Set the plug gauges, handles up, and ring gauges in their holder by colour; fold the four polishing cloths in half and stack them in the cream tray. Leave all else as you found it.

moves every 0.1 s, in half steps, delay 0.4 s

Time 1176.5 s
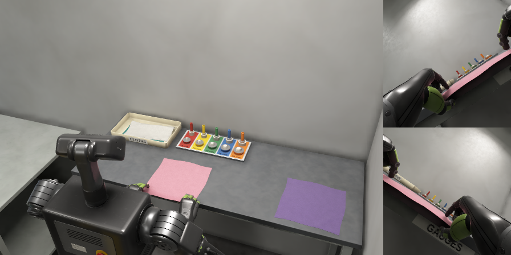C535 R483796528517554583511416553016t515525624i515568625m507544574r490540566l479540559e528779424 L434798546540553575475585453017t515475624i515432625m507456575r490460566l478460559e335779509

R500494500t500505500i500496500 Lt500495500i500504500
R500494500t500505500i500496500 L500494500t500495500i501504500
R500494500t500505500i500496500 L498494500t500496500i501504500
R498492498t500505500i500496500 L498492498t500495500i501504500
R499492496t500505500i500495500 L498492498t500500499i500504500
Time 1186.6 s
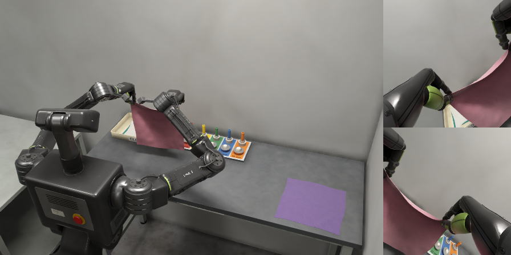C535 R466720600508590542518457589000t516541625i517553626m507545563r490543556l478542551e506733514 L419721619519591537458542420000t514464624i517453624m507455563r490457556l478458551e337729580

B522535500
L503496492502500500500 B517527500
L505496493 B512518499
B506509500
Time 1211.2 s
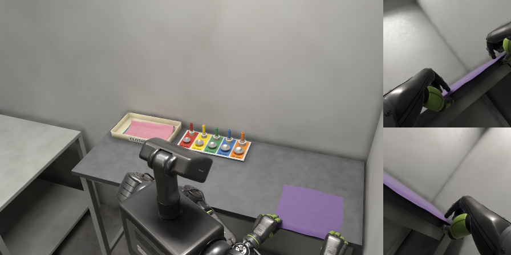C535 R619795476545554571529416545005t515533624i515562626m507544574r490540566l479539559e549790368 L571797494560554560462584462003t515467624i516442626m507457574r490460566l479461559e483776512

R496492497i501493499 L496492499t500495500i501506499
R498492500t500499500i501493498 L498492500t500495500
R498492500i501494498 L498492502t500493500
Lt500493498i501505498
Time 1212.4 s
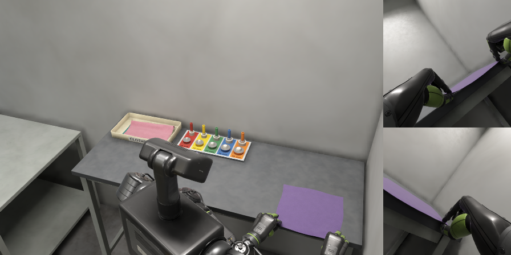C535 R619792475545554571529416545000t515531624i517548625m507544574r490540566l479539559e549790367 L571794494560554560462584462000t515462625i517449625m507457571r490460563l479460556e481778511

Rt501515495i502486494m500500497r500500497l501501497 Lm500499498l500499499
Rt502517495i503485494m500500497 Lr499499499
Rt501517495m500500497r500500497l500500498
Rm500500497r500501497l500500498
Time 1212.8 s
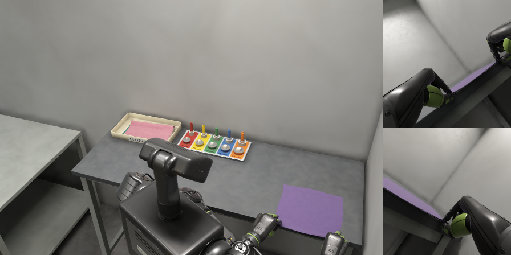C535 R619792475545554571529416545000t515535624i517548625m507544571r490540563l479539557e549790367 L571794494560554560462584462000t515462625i517449626m507457567r491460560l479460554e481778511

Rt503516495m500500497l500500498
Rm500500497r500501497l500501498
R498492500l500501498 L498492502
R498486500m500501498r500501498 L498486502
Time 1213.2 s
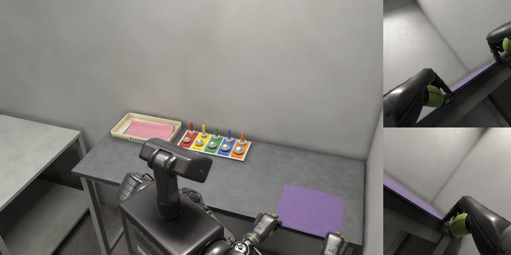C535 R618792475545554571529416545000t513536624i517548624m507544567r490540560l479540554e549790367 L571794494560554560462584462000t515462625i517449626m507456566r490458559l478459553e481778511

R499478506498502502500l500501499 L497478506498498502500
R500470512496502501500r500501499 L500472512495498503500
R503462519493500503500r499502499 L501466518495500505500
R504458523491500507500 L502460525493500507500
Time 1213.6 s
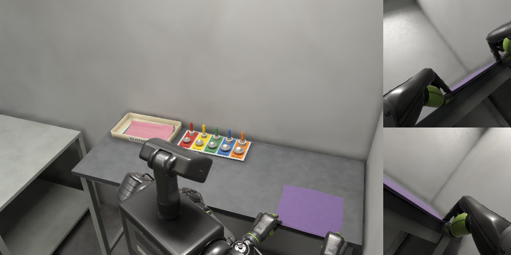C535 R618791475545554571529416545000t513536624i517548624m507544564r490541557l478541552e550789366 L571793494560554560462584462000t515462625i517449626m507456566r490458559l478459553e481778512

R506454527488500508500 L505456529490500509500t501490497m500500499r500499499
R505454529489500506500 L505454531490500511500i502509497l500500499e506472527
R504458525489500506500 L504458525490500509500t501489497e506472523
R503464521491500507500 L503464521493500507500i502510496m500500499
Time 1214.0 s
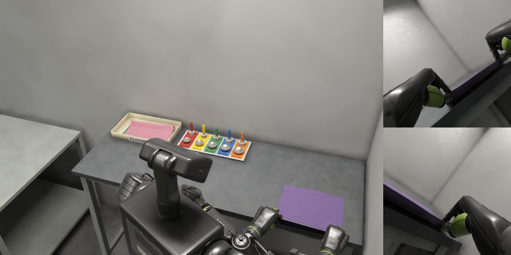C535 R619786478545557569531418548000t513536624i517548624m507545563r490543556l478542551e554787366 L571787496558557558460582459000t515462625i517449626m507456566r490458559l478459553e481776514

R502472514e535470508 L501474516495500505500r500500499l500499499
R500482510496500501500e525478506 L500480510495500503500t501489496i501511496
R499488506496500501500e515486505 L499486506m500499499r500499499
R497490504e508494503 L497492504t501489496r500499499
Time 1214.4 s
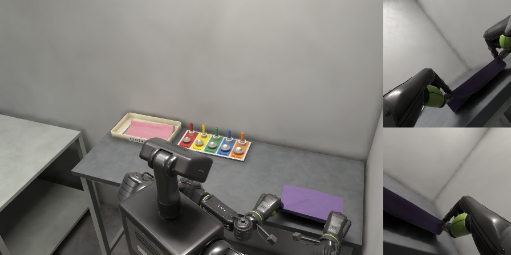C535 R620777484541565563536424555000t513536624i517548624m507545563r489543556l478542551e566779369 L573779502553565554454576453000t515462625i518449626m507456565r490458558l478459552e482771519

hold
Lt501487496i501511496
hold
Li502512496
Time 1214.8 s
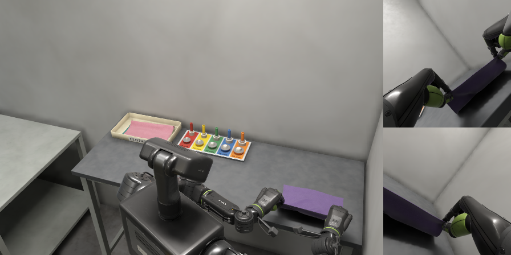C535 R621774486540568561537427557000t513536624i517548624m507545563r489543556l478542551e572774370 L573776505552568552452573451000t515462625i517449626m507455563r490457557l478458551e482769521

Lt501486495m500500499
Lt501485495
Li502512495
Li502513495
Lt501485495
hold
Lt501485495
Li499514494
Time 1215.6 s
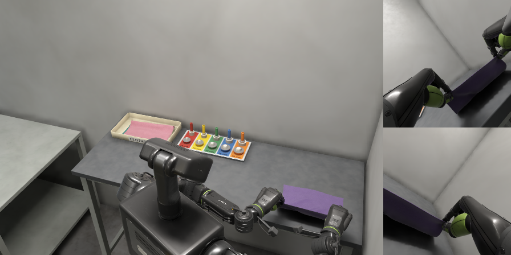C535 R621774486540568561537427557000t513536624i517548624m507545563r489543556l478542551e572774370 L573775505552568552453573451000t516461625i518449626m507455562r490457556l478458551e482769521

hold
hold
Lt503485495i503516494
hold
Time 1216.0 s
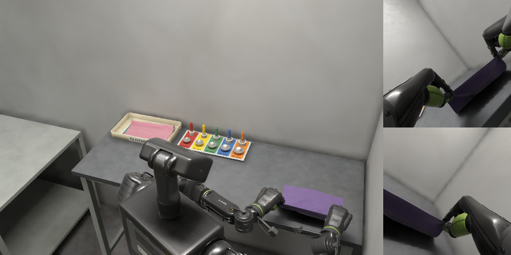C535 R621774486540568561537427557000t513536624i517548624m507545563r489543556l478542551e572774370 L573775505552568552453573451000t515460625i519449626m507455562r490457556l478458551e482769521

Lt503484494
Li502516493
Lt503482494i502517493
hold
hold
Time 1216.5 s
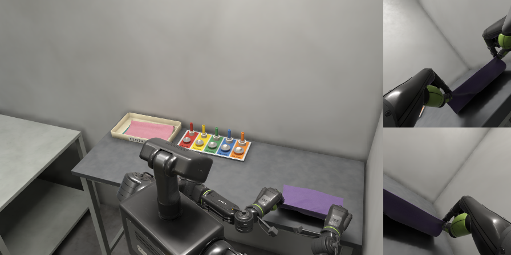C535 R621774486540568561537427557000t513536624i517548624m507545563r489543556l478542551e572774370 L573775505552568552453573451000t513460625i517449625m507455562r490457556l478458551e482769521

hold
Li500516493
hold
hold
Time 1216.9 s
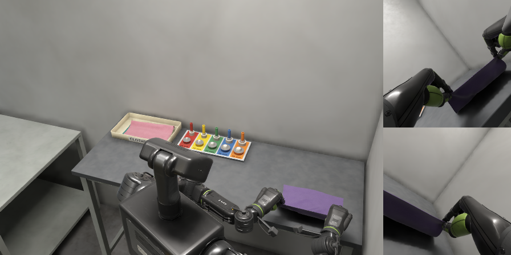C535 R621774486540568561537427557000t513536624i517548624m507545563r489543556l478542551e572774370 L573775505552568552453573451000t512458624i520451625m507455562r490457556l478458551e482769521

hold
R499492504 L497492506500500502500
R500486510500498502500 L498484512
R501478516 L501476518
R503470521498500500500 L500472522500500502500
R502462527496500501500 L502464527497500504500
R501458533493500503500 L503458531495500505500
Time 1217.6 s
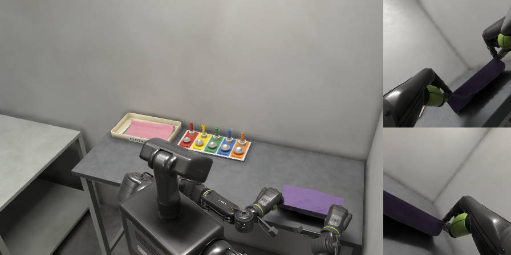C535 R621773487540568562537427557000t513536624i517548624m507545563r489543556l478542551e573773371 L574775505551568552452573451000t509458624i517450625m507455562r490457556l478458551e482768522

R502452537493500505500 L505454533493500507500e502466523
R504450539491500507500 L506450537493500507500
R504448539488500508500 L506448539490502509500
R502448539487500508500 L504450537488502510500
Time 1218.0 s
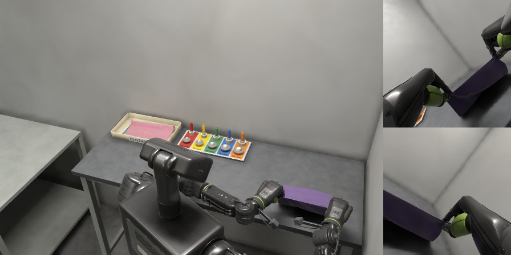C535 R621768491539570561538428558000t513536624i517548624m507545563r489543556l478542551e577770375 L575769509550570551451572451000t510458624i517450625m507455562r490457556l478458551e482765524

R501446533487500508500 L502446537488502510500
R498444526487500508500 L502446537490502511500
R493442517487502508500 L502444535490504512500e507454519
R488440510487504508500 L501442533490506512500
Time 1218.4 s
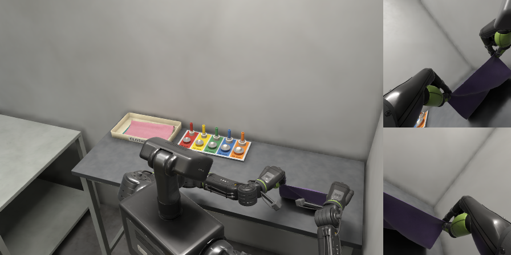C535 R623758499535575555541434563000t513536624i517548624m507545563r489543556l478542551e584763385 L576760517546575547447566447000t510458624i517450625m507455562r490457556l478458551e483758528

R483438503488504508500 L499438530490506511500
R480436499488504508500 L495438528490508511500
R477438494488504508500 L494440525490508509500
R470440495491504507500 L492442525493508507500
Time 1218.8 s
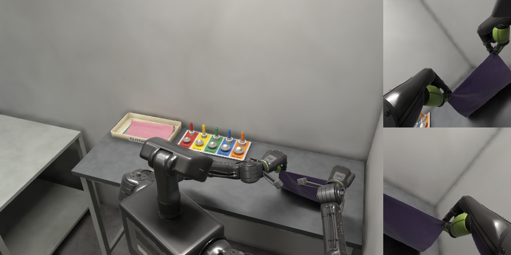C535 R623747505531583547545444569000t512536624i517548624m507545563r489543556l478542551e589753396 L577749525540583539440556442000t510458624i517450625m507455562r490457556l478458551e484750532

R464446494493504505500e507460521 L486448524495508505500
R457452493495504503500 L480452523497508504500
R448458493498504502500 L470458519498506502500
R444464497498504502500 L463466518500506502500
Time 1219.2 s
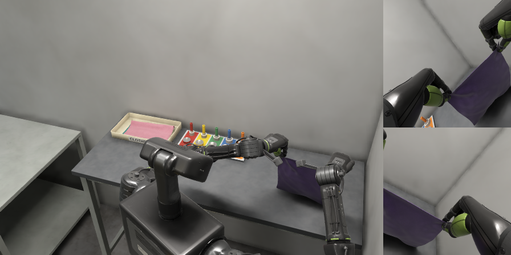C535 R619735504527588538551453572000t512536624i517548624m507545563r489543556l478542551e591744403 L577736531535589531433546442000t510458624i517450625m507455562r490457556l478458551e485741535

R443470499 L459472517e468488521
R445476499500502500500 L459478513500504500500
R455482501 L464482508
R467486501 L471486505
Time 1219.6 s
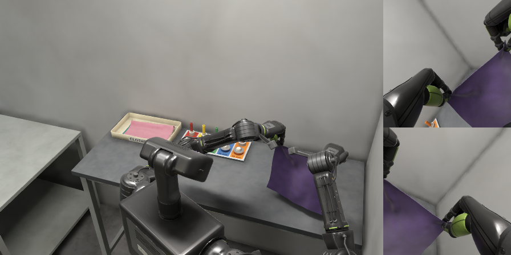C535 R609724502525590534555457572000t512536624i517548624m507545563r489543556l478542551e592736408 L572725536534591526428542445000t510458624i517450625m507455562r490457556l478458551e481735539

R476488500 L477488504
R482492499 L484492499
R488494500 L490494500
L494496501
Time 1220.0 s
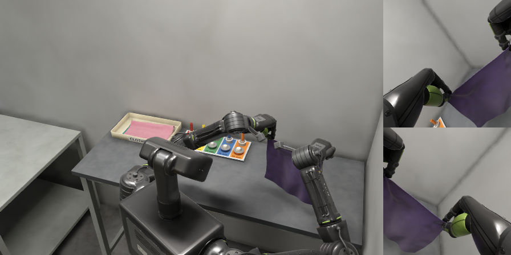C535 R599720503526591534556458571000t512536624i517547624m507545563r489543556l478542551e592734411 L565721539534591525427542447000t510458624i517450625m507455562r490457556l478458551e476733542

hold
L496498497
hold
hold
